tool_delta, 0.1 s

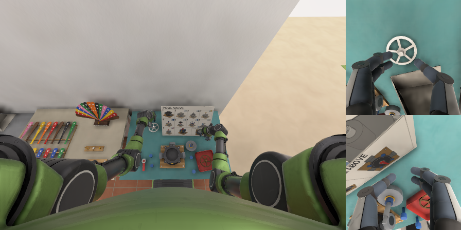R 264 973 343, 1 100 0, 87 -1 -50, 31, tips 0 -24 146, 12 24 146, -12 24 147. L -182 964 467, -2 100 -5, 42 5 91, 45, tips 0 32 145, 12 -31 146, -12 -30 147. Base. Head 0 60. Camera 1819, 0 87 50, 100 0 0

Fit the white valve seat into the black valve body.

R500500500500500500501t500499500i500500500m500501500 L497495512501500499491t500496500i500505500m500505500 B500500500 E499500
